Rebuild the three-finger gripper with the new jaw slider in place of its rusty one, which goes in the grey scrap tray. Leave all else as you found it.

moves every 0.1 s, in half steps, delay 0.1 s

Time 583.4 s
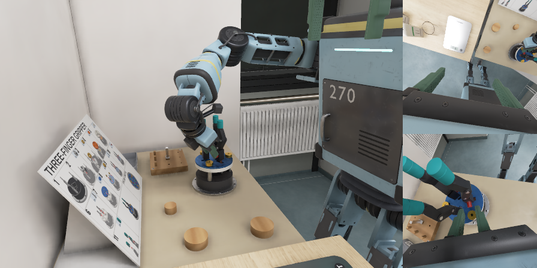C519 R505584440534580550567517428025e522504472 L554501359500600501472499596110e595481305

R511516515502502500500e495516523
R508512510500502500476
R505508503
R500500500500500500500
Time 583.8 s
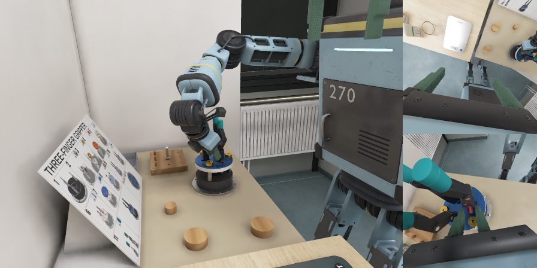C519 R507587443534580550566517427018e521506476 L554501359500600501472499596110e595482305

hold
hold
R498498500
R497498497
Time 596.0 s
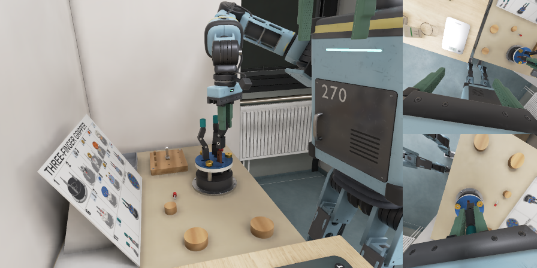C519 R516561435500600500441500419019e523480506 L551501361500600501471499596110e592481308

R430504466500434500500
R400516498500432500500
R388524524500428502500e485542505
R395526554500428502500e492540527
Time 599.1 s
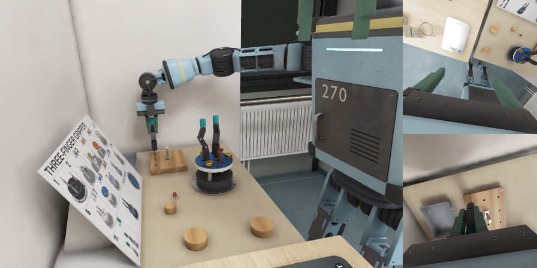C519 R444588511500600500598500522019e519519519 L550501361500600501471499596110e592481308

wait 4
R500502500
R500504500
R498506500
R498506500
R498506500
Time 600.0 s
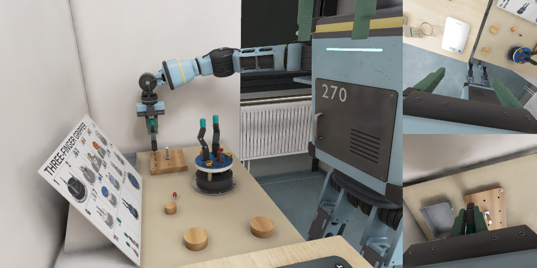C519 R444589511500600500598500521019e519519519 L550501361500600501471499596110e592481308

R500508500
R500510498
R500512500
R500516500
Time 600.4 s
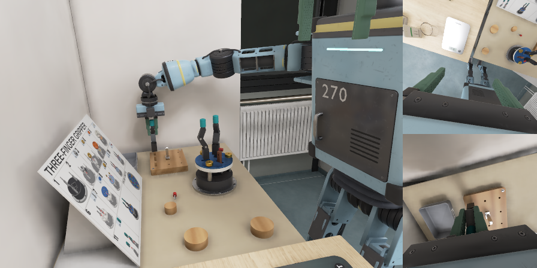C519 R443590511499600500598501521019e519520518 L551501361500600501471499596110e592481308

R500496500
hold
hold
hold
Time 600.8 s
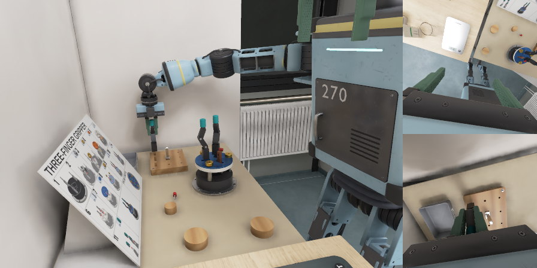C519 R443590511500600500598500521019e519520518 L550501361500600501470499596110e592481308

hold
hold
R498496498
hold
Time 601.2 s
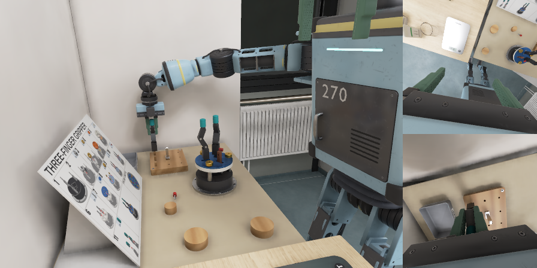C519 R443590511500600500598500521019e519520518 L551501361500600501471499596110e592481308

hold
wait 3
L500500500
hold
hold
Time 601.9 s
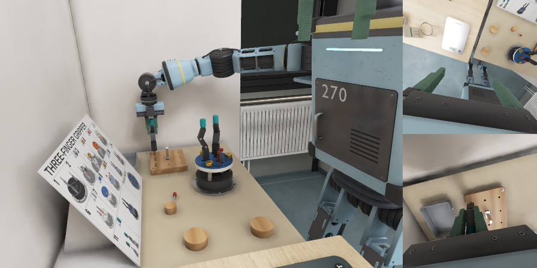C519 R443589510500600500598500521019e519519518 L551501361500600501471499596110e592481308

hold
hold
R502504502
R502506502
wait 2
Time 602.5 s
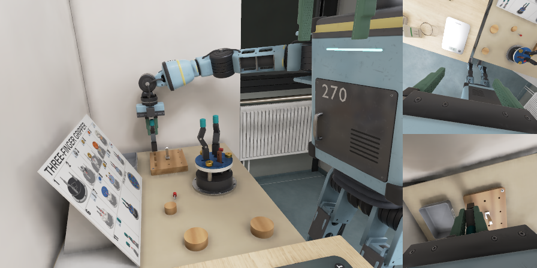C519 R443590511500600500598500521019e519520518 L551501361500600501471499596110e592481308

R498488498
R498480498
R500488498
R502504500
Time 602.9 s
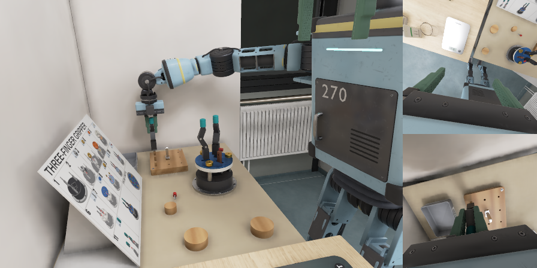C519 R443587510500600500598500522019e519518519 L551500361500600501471499596110e592481308

R500508500
hold
hold
R500500500
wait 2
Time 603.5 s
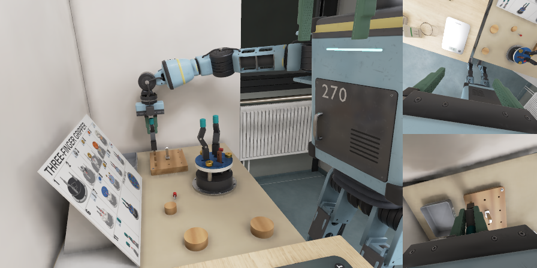C519 R443589510500600500598500521019e519519518 L550501361500600501471499596110e592481308

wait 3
R500502500
R500506502
R500510502
R500510500
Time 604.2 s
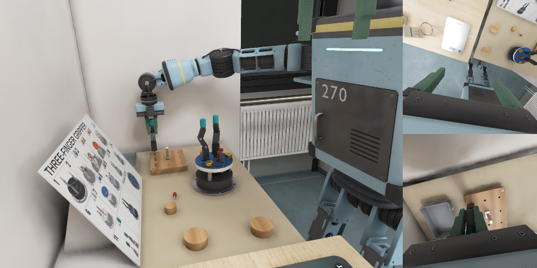C519 R443590511500600500598500522019e519520518 L551501361500600501471499596110e592481308

R500510500
R500512500
R500514500
R500510500
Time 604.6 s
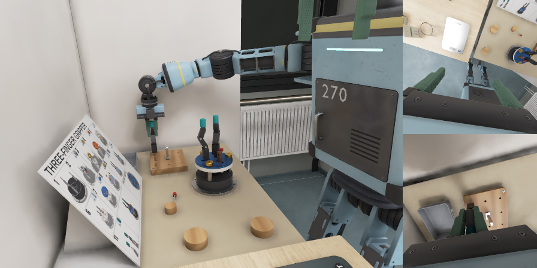C519 R443592511500600500598500522019e519521517 L551501361500600501471499596110e592481308

R500508500
R500510500
R500510500
R500510500
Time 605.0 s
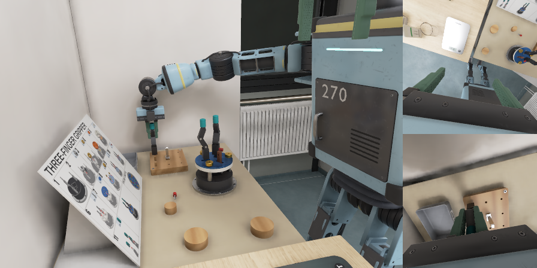C519 R443594511500600500598500521019e519523516 L551501361500600501471499596110e592481308

R500508500
hold
hold
hold
R500504500
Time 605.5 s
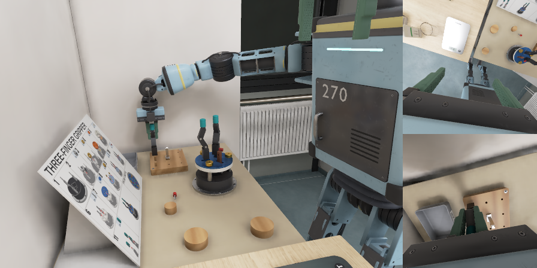C519 R443595511500600500598500521019e519523516 L551501361500600501471499596110e592481308

R500502500500500500515
hold
hold
hold
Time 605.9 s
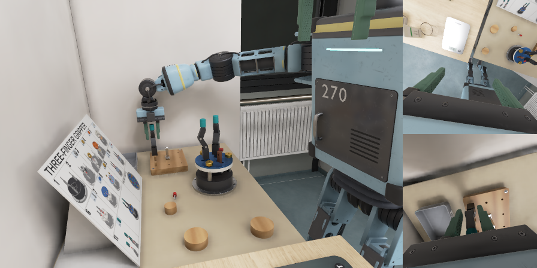C519 R443595511500600500598500521034e519523516 L550501361500600501470499596110e592481308

R502496500
R502486500
R500470500
R500440500
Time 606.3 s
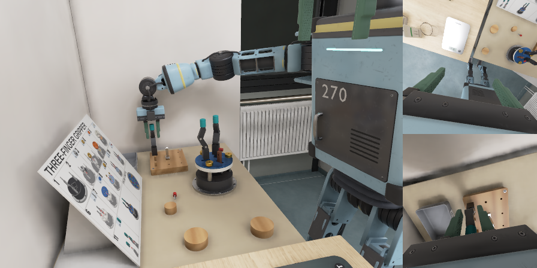C519 R443592511500600500598500521034e519521518 L551501361500600501471499596110e592481308

R503414495502498502500
R515408479503492503500
R529416464503488503500
R539420447505482505500
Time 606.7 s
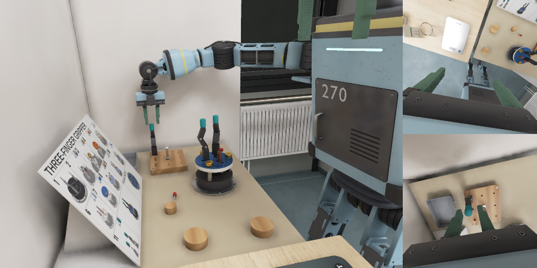C519 R446575507498600502597502525034e521512523 L551501361500600501471499596110e592481308

R546422435506478508500
R551422428508476508500e521450525
R556422427508474508490e517450514
R559426423509474506500
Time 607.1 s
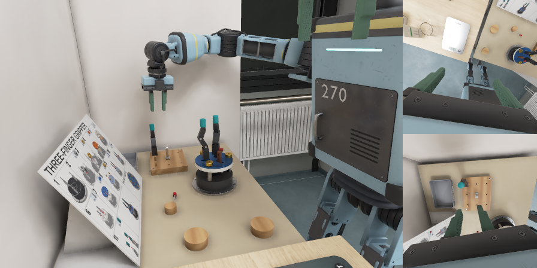C519 R458556492490599507590506543032e527499532 L551501361500600501470499596110e592481308

R562432424509474506500
R571446422511474507500
R577454421511474507500
R586466421513474507500
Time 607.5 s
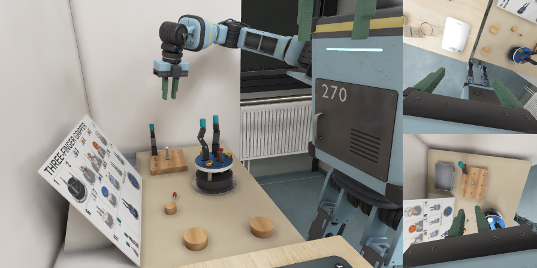C519 R473544475482598512579507560024e528492531 L550501361500600501470499596110e592481308

R591480424513474505500e499468477
R595492425513474505500e495468468
R595498427511476505500e493470459
R596508432514474503500
